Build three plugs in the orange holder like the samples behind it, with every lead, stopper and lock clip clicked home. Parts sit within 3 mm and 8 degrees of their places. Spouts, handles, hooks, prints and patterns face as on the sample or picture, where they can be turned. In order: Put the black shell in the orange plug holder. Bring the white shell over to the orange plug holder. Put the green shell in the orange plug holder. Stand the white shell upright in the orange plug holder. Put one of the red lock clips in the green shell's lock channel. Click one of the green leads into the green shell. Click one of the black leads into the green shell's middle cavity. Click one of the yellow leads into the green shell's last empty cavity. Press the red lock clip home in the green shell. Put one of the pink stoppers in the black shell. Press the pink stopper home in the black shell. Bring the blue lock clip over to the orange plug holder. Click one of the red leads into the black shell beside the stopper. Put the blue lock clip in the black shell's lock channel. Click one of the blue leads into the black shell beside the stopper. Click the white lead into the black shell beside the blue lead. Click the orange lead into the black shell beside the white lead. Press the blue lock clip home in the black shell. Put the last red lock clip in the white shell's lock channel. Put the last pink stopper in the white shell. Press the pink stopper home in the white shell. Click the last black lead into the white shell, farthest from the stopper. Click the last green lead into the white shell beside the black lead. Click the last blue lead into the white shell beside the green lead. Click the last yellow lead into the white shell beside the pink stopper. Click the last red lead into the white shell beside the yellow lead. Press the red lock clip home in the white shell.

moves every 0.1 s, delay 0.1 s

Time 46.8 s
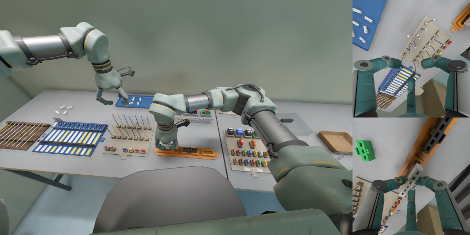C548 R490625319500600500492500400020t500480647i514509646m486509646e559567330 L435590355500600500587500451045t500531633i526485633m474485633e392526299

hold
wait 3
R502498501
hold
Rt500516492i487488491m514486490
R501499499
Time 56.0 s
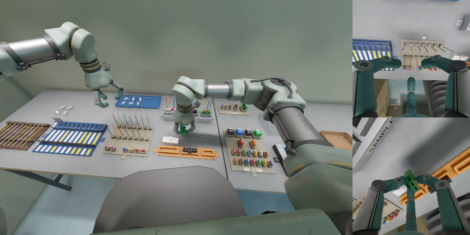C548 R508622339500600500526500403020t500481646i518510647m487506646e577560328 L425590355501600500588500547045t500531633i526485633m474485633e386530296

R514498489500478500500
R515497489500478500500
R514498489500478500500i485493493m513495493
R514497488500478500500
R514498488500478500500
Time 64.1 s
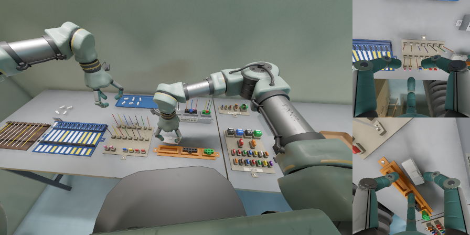C548 R492625332501600500592499539059t500462647i532519647m467519647e560550331 L425590355501600500588500547045t500531633i526485633m474485633e386530296

hold
R501504499
R501511499500500501500
R502518499
R502521500
R502519500
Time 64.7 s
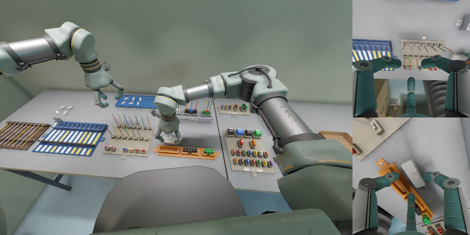C548 R492629332500600500592500539059t500462647i532519647m467519647e560553331 L425590355501600500588500547045t500531633i526485633m474485633e386530296

R501516500
R501510499
R501506500
R501503502
R502502505501501500500
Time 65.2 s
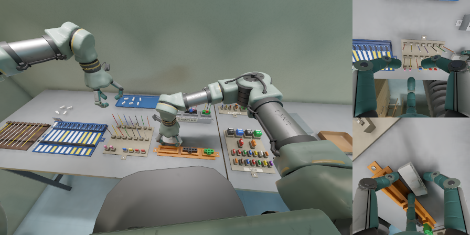C548 R492636333500600500592500539059t500462647i532519647m467519647e560558331 L425590355501600500588500547045t500531633i526485633m474485633e386530296

R502502508504500500500
R502502509508500500500m501501500
R502501509511500499500
R502499508512500499500
R502499506510500499500
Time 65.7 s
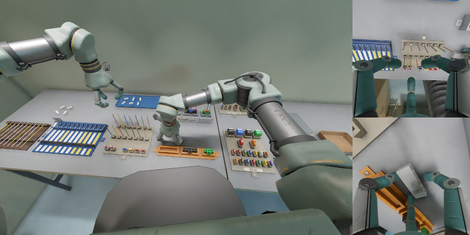C548 R492637336501600507592497539060t500462647i532519647m467518647e559557331 L425590355501600500588500547045t500531633i526485633m474485633e386530296

R501499504507500500500
R501500503m501502500
hold
hold
Rm502502501
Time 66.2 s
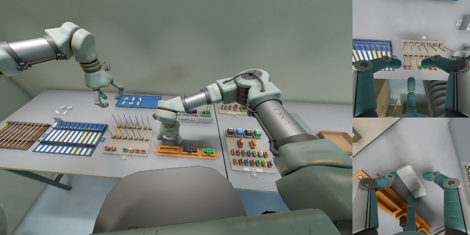C548 R492637339502599517592492538060t500462647i532519647m466518646e558556331 L425590356501600500588500547045t500531633i526485633m474485633e387530296

Rm502502501
R501500499501500500500
R501501498502501499500m501503501
R501502497503501498500
R502503496504501498500
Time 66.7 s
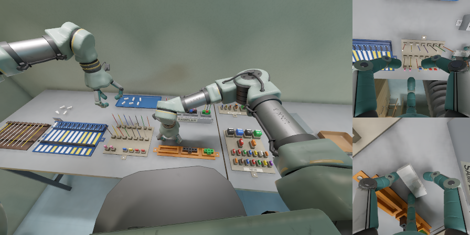C548 R492637339503598518592491537059t500463646i532519647m468519646e557555331 L425590356501600500588500547045t500531633i526485633m474485633e386530296

hold
R503504497t500503501i496498500m503498501
Rt500504501m504496500
Ri495497500
Rt500505500i496497500m504495500
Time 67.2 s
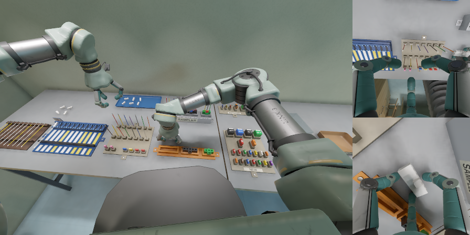C548 R492636338503598521592489536054t500465647i529517647m471519647e556555332 L425590356501600500588500547045t500531633i526485633m474485633e387530296

Rt500505500i496497500m504496500
Rt500505500i495497500m504497500
Rt500505500i495498500m505497500
R504504499t500505500i498499500m505497500
R504504499500501498500t500506500i500500499m501500500
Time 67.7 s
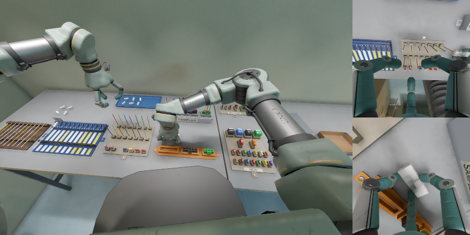C548 R492636338502598521592490537044t500468647i525514647m475514647e557555332 L425590356501600500588500547045t500531633i526485633m474485633e387530296

Rm500501500
Rt500506500
Rt500506500i499500500
Rt500506500
Rt500506500i499500500
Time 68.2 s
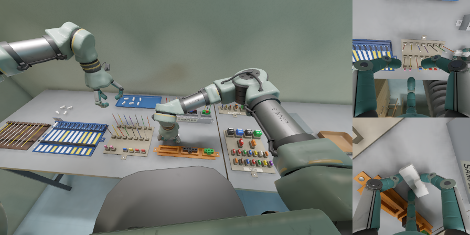C548 R492636338503598521593490536041t500472647i526515647m476514647e556555332 L425590356501600500588499547045t500531633i526485633m474485633e387530296

Rt500502499m502499499
Rt500507497i491494496m509495496
Rt500512495i483490493m516491493
Rt500515494i479487490m519490491
Rt500512495i479488490m516494493
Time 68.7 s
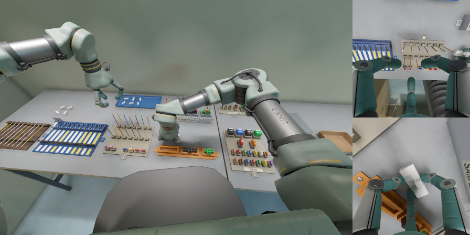C548 R492637338504598521593489536031t500479645i526515646m481508644e556555331 L425590356501600500588500547045t500531633i526485633m474485633e387530296

Ri479487490m512501496
Rt500507497i481486491m509507499
Ri481484491m508509500
Rm509510500
Ri482483491m510510499
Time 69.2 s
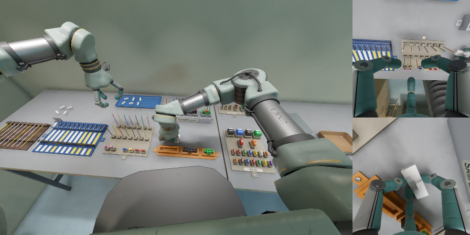C548 R493637338504598521593488536026t500483644i525517646m486503642e556555331 L425590355501600500588500547045t500531633i526485633m474485633e387530296

hold
R501497499i481482490m510510498
R501493499
R501490499t500505498i480489492m506499497
R501487499t500502499i481492494m503499498
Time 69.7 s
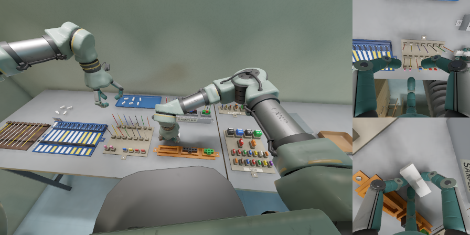C548 R493636338504598521593488536026t500483643i530514647m488507643e556555331 L425590355501600500588500547045t500531633i526485633m474485633e386530296

R501482499
R501476499t500503499i483491494
R501464499i485490494m505503499
R501452499
R501443499t500504498i486489494
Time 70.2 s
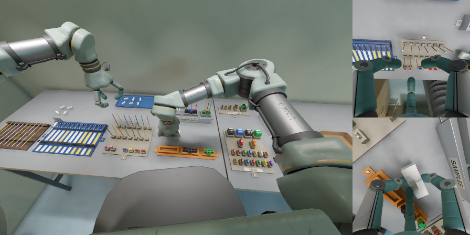C548 R493626338504598521593488536027t500482644i526516647m485503642e557548331 L425590355501600500588500547045t500531633i526485633m474485633e386530296

R501440499
R501440499
R501441499e504466492
R501447499i487488494m506504498
R501455499
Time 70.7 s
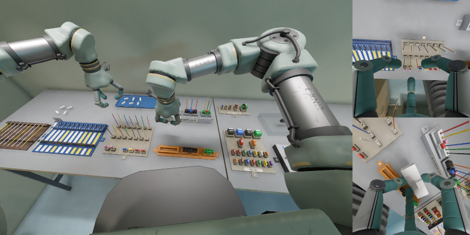C548 R493599338504598521593488536027t500482644i526516647m486503642e559530328 L425590355501600500588500547045t500531633i526485633m474485633e386530296

R501468499
R501479499
R501489499
hold
hold
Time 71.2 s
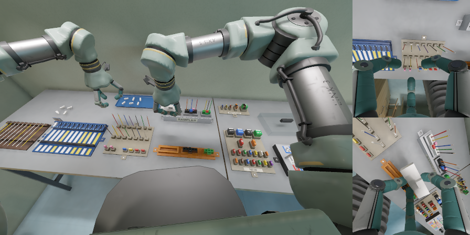C548 R493588338504598521593488536027t500482644i528515647m486504642e560521326 L425590355501600500588500547045t500531633i526485633m474485633e386530296

hold
Rm505504500
hold
hold
R502499499
hold
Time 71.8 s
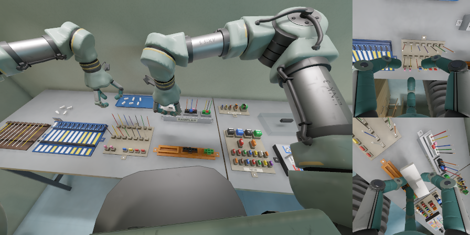C548 R493588338504598521593488536027t500482644i528515647m486504643e560521325 L425590355501600500588500547045t500531633i526485633m474485633e386530296

hold
R501499499
R500500501501499500500
R498502504502497500500
R496504508504494500500e495500500
R493505512506491500500e493497499
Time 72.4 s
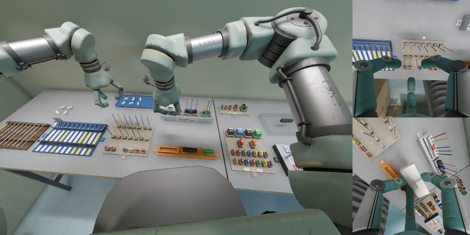C548 R492588339504597522592488538027t500482644i528515647m486504643e560521326 L425590355501600500588500547045t500531633i526485633m474485633e386530296

R491506516508488499500e492497499
R489508519509486500500e491498500
R488509521511483500500e493498500
R487508522513481501500e496498500
R486507521515478502500e500500500
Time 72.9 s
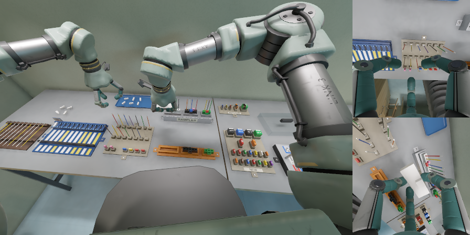C548 R486593349497593538580480556027t500482644i528515647m486504643e556519325 L425590355501600500588500547045t500531633i526485633m474485633e387530296

R486505520518475504500e506501500
R487503518519473506500e514505501
R489501514520472508500t500505497i484488493m506503498e522508502
R491499510519472510500e529515503
R492498505518472512500t500505498i485489494m505504499e537525504
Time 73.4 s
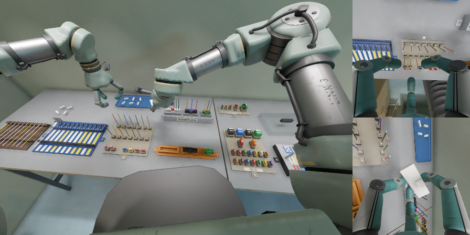C548 R480594358473579555557467575026t500482644i528514647m486504643e560520325 L425590355501600500588500547045t500531633i526485633m474485633e387530296

R494497502517471514500e547539504
R497496498515472515500i484489493m505503498e553553502
R500494497513476514500t499507497i482488492m507502497e551562499
R501494495510480513500t499508496i480487491m509501496e546565495
R503494494510482513500t499509496i479486490m510500496e541562491
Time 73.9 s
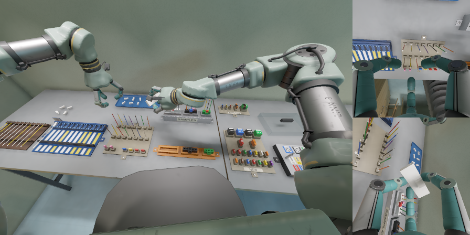C548 R476592358435556552531457585026t500482644i528514647m487504642e580537326 L425590355501600500588500547045t500531633i526485633m474485633e386530296

R504494492509481514500e538558486
R506492489509480515500e533551483
R507493488507481515500e530542482
R508494486506483514500e523526485
R508492486504485513500e517509489
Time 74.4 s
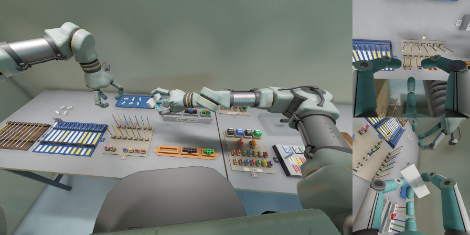C548 R477589354412533534515451586025t500483643i528515647m487504642e597562320 L425590355501600500588500547045t500531633i526485633m474485633e386530296

R508493486503486512500t499506497i481487491m507502498
R508493486503488511500t499508496i479486490m509501497
R509493485502489511500
R510494484502489510500
R511495483501489510500
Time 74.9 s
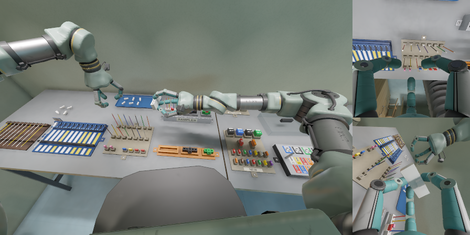C548 R481586347403515517507449586025t500483643i528515647m487504642e604563316 L425590355501600500588500547045t500531633i526485633m474485633e386530296

R512494481501490509500
R513494481501490509500e505493497
R513494480501491508500e505493497
R513495481500491508500e505495497
R513496481500492507500e504498497
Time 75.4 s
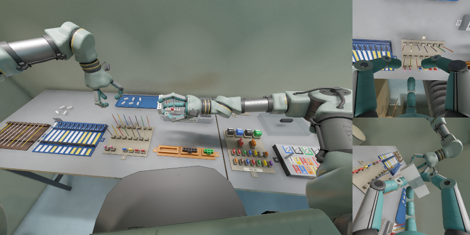C548 R487583339400501502501448585025t500483643i528515647m487504642e607559314 L425590355501600500588500547045t500531633i526485633m474485633e386530296

R512496483500493506500e504499497
R511496484500494505500e504499497
R510497486500496504500e504499497
R508497489500497503500i479485490m509502497e504500497
R505497493500498502500
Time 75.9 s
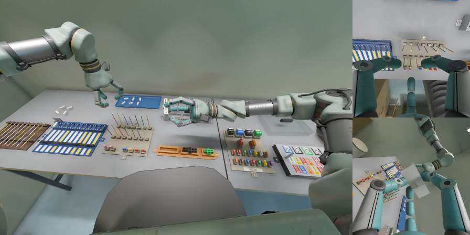C548 R492582332401492493498448586025t500483643i528515647m487504642e610558311 L425590355501600500588500547045t500531633i526485633m474485633e386530296

hold
Rt499504498i483488493m505505499
Rt499503499i485488494m504506500
hold
hold
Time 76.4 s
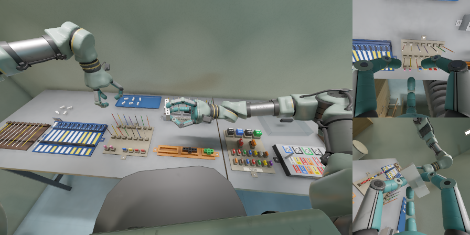C548 R493582331401491491497448586026t500482644i528514647m487504643e611558311 L425590356501600500588500547045t500531633i526485633m474485633e386530296

Ri482492493m504501498
hold
R499499498
Ri485490494
hold
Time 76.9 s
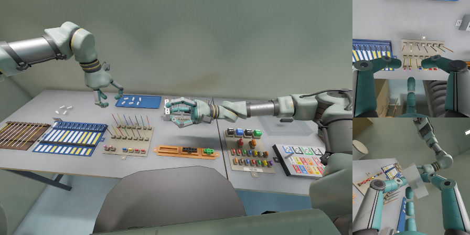C548 R493582331401491491497448586026t500482644i526516647m486503642e611558311 L425590356501600500588500547045t500531633i526485633m474485633e386530296

hold
R500498499i486488494m506504499 L506495496500498500500
L515491493500495500500
L529483489499491500500
L541477485499488500500
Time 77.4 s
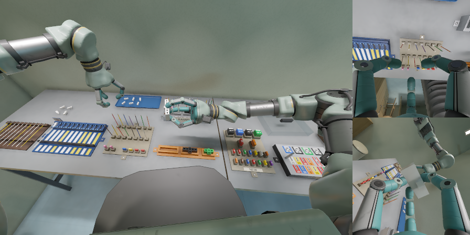C548 R493582331401491491497448586026t500482644i527515647m486504642e611559311 L428588354501600500586500551045t500531633i526485633m474485633e387530296

L550472482498485500500
L553471480498484500500
L554471480498483500500
L554471480498483500500
L554471480498483501500
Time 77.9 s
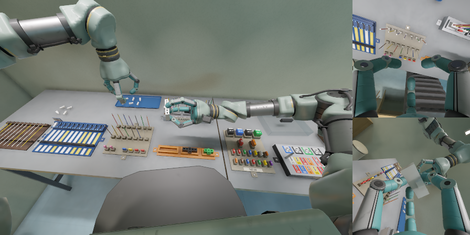C548 R493582331401491491497448586026t500482644i527515647m486504642e611558311 L453575346501600497570502572045t500531633i526485633m474485633e399521302

Ri486488494m506505499 L554471480499484500500
L553471480499484500500
L553472480498484500500
L551477480498484500500
L548486481498486500500
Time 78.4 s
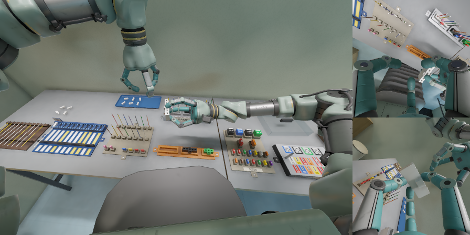C548 R493582331401491491497448586026t500482644i528514647m487504642e610558311 L478563337501600495549504587045t500531633i526485633m474485633e416514307

L540503483499490500500
L531517486
L520522490500498500500
L511517493
hold
